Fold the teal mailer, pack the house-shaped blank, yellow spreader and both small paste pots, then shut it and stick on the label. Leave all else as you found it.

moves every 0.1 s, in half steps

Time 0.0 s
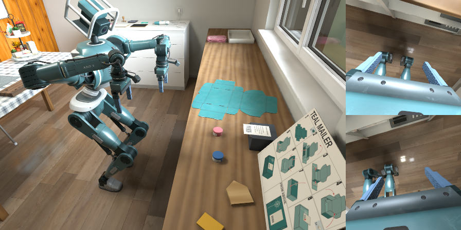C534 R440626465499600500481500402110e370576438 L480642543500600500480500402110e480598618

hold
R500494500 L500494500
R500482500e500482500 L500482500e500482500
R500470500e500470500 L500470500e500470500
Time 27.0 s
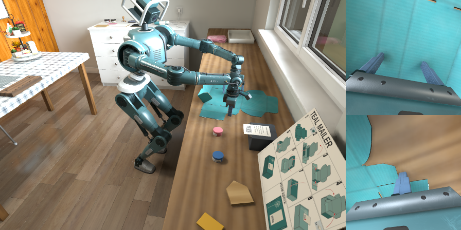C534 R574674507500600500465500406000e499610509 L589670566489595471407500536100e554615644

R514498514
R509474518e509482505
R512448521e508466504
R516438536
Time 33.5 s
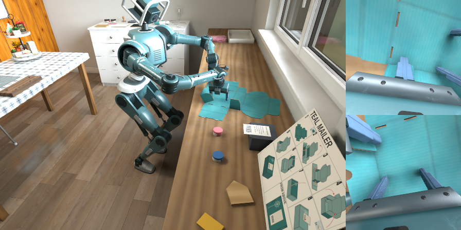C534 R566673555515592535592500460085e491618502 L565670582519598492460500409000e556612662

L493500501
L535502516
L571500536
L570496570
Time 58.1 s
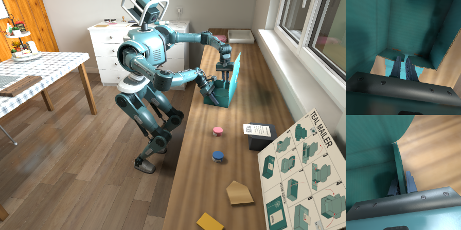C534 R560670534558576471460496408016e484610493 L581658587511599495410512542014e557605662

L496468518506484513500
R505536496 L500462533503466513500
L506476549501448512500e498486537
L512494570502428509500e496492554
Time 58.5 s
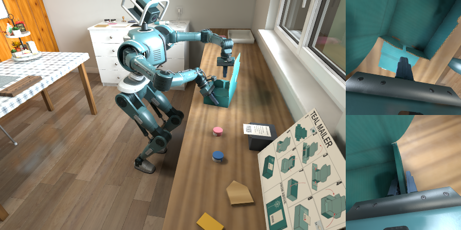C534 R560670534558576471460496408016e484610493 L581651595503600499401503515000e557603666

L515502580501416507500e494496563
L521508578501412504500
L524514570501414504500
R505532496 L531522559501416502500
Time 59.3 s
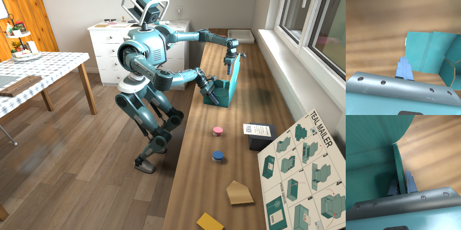C534 R560669534558576471460496408016e484610493 L596661622500600500454500411000e553606684

L530564515500472500500e499520496
L510558500
L503546498
L500534497
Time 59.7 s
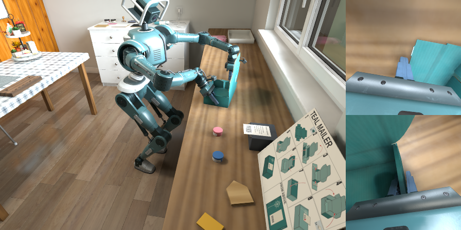C534 R560669534559576471460495408016e484610493 L598671623500600500459500409000e553611683

L500524497
L502514499
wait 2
L498510494501500502500
L494506489
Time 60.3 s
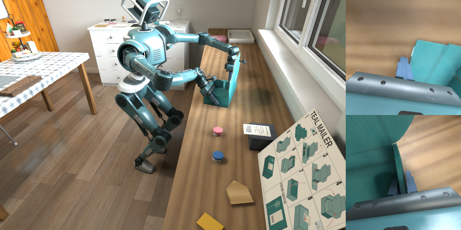C534 R560669534559576471460495409016e484610493 L598672623500600500459500409000e553611683

L492504483501500502500
L491500479
L494480482
L495458481496500501500
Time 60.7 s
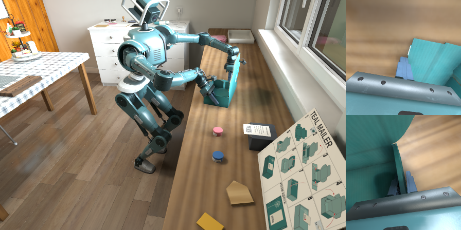C534 R560669534558576471460495409016e484610493 L597671621500600501460501408000e553611681

L489446470479502509500
L486450463462502517500
L484466457449500522500
L483482455444500526500e488520527
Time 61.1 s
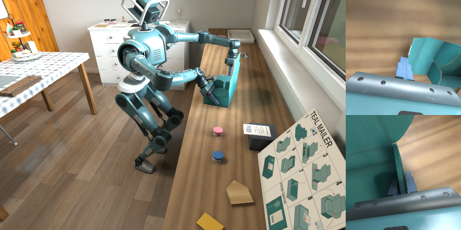C534 R560669534559576471460496409016e484610493 L595660616491598480461478411000e552610685

L485508461453502522500
L491520472470500514500
L495520484
L499508493496500501500
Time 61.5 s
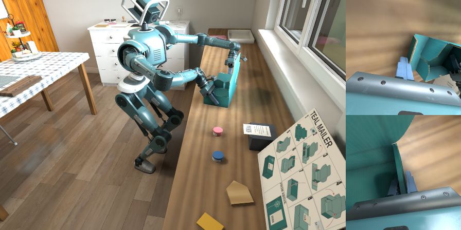C534 R560669534558576471460495409016e484610493 L592662610481589458464454419000e551615688

hold
hold
L496490485474502513540
L492480471447502524540
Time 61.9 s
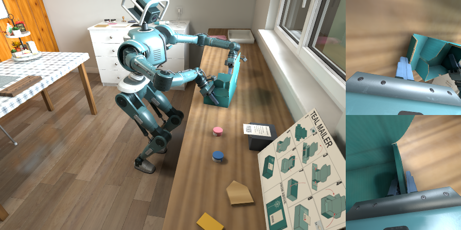C534 R560669534559576471460496409016e484610493 L592661609479585452465448422002e550616689

L485480456437500530540
L479486445440500527540
L476490437455500520540
L475490436473500511500
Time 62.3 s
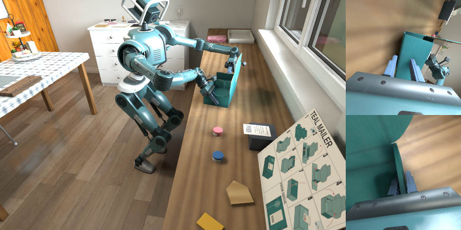C534 R560669534558576471460495409016e484610493 L588657600466555424477416450038e547626688

L475490436491500505500e505506481
L475494439504500499500
L475498439519500492500
L478502446529500488500
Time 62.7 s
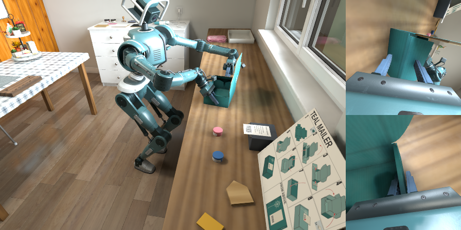C534 R560669534558576471460495409016e484610493 L582655587467556424477417449060e549625683

L488504466523500490500
hold
hold
hold
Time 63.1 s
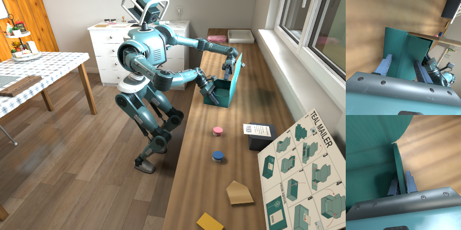C534 R560669534558576471460495409016e484610493 L580655583469564430474423441060e551623681

L504510499512500483482
L508514501522500467500
L508514501528496458500
L504512499528494458500
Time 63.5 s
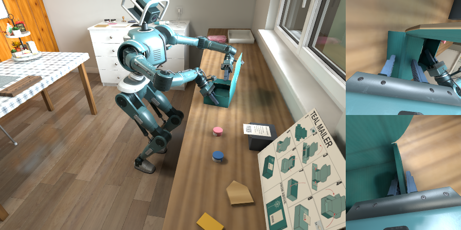C534 R560669534559576470460495409016e484610493 L581656583484577438461438432043e552618682

L503510498528492458500e510458497
L499510496528490458500e511460489
L499512496528488458500
L500512497526488459500
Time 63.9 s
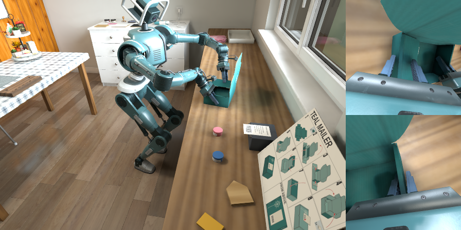C534 R560669534558576471460495409016e484610493 L581658583514588454451466419042e554611680

L502514496525486460500
L503518498523482459500
L503528498517482456500
L504532499511484459500
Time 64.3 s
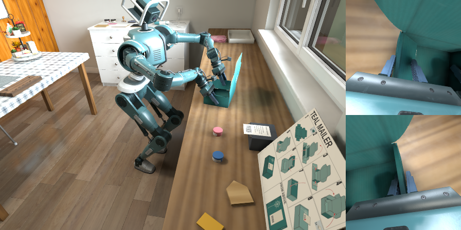C534 R560669534558576471460496409016e484610493 L581660582545585471455493411042e555609673

L502524499506490472500
hold
hold
hold
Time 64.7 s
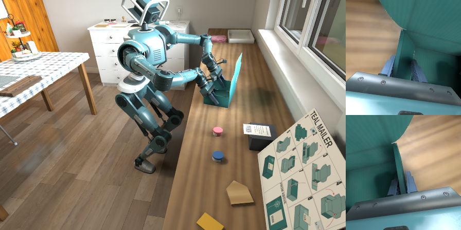C534 R560669534558576471460495409016e484610493 L581663582556579475459501409042e556611670

L507506505500500500490
L510508513500500500490
L514508517501500502490
L514506514501500502490
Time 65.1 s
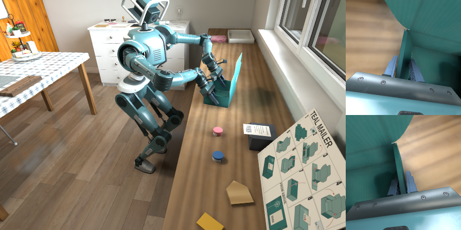C534 R560669534558576471460496409016e484610493 L582664584556579475459500409028e555612673

L513504510500498500467
hold
hold
hold
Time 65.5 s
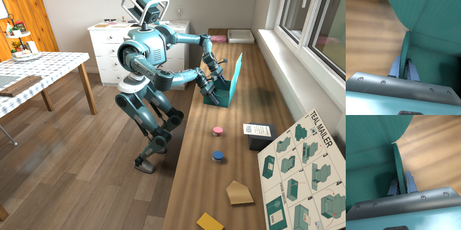C534 R560669534558576470460495409016e484610493 L582664585555579473459498409018e555612674

hold
hold
hold
hold
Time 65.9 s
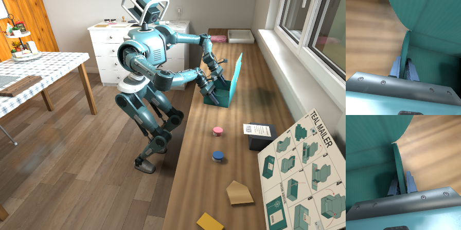C534 R560669534558576470460495409016e484610493 L582663585555579473459498409016e555612674

hold
hold
hold
hold
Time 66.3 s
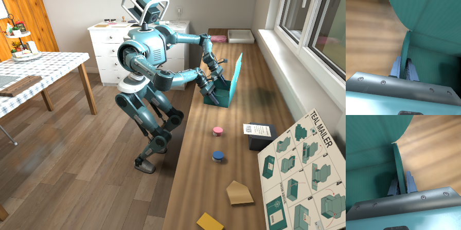C534 R560669534558576470460495409016e484610493 L583663585555579473459498409015e555612674

hold
hold
L507502502
L506500501
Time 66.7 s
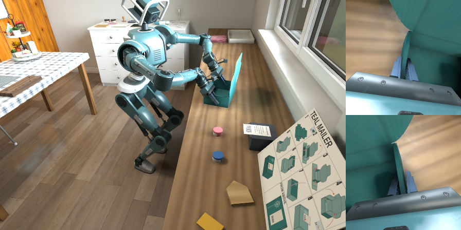C534 R560669534558576470459495409016e484610493 L583663586556579474459499409010e555612674

L506500501
hold
hold
L503500498502500499497
L503502498
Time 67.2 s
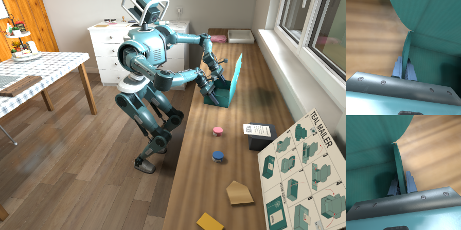C534 R560669534558576470459495409016e484610493 L583663586556579475459500409009e555611674

L503508498502500493500
L502516499503500485506
L503522500503500485500
L500532500504498492500e500510490
